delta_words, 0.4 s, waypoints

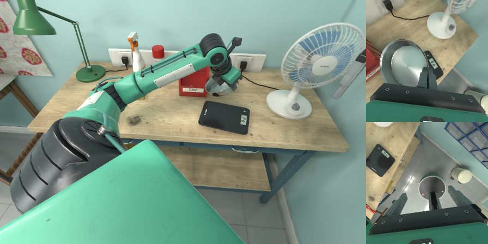R 328 214 223, 0 100 0, 65 0 -76, 110. L 192 437 579, 49 83 25, 52 -5 -85, 3. Camera 632, 0 74 67, 100 0 0

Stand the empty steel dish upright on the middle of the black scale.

R right 0 tipaway 0 L right 20 down 95 near 34 tipaway 8 tipleft 26 close 3
